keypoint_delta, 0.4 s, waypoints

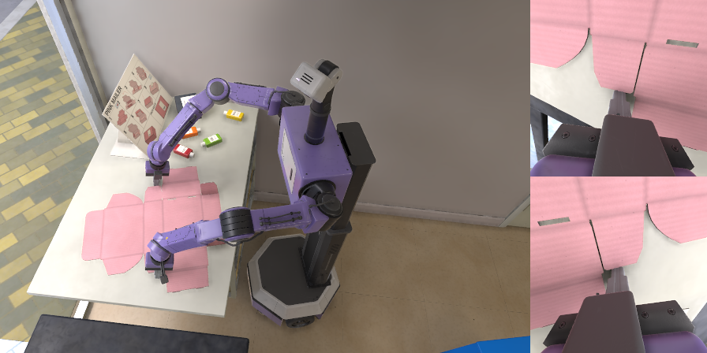R -415 1380 1017, -23 97 -2, -95 -23 -22, 0. L -336 1380 593, -22 97 -6, 97 23 12, 0. Base. Camera 1394, 4 79 61, 100 -5 0

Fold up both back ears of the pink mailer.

R513480491485497490485495495 L508480513483497504484494499 B500500500
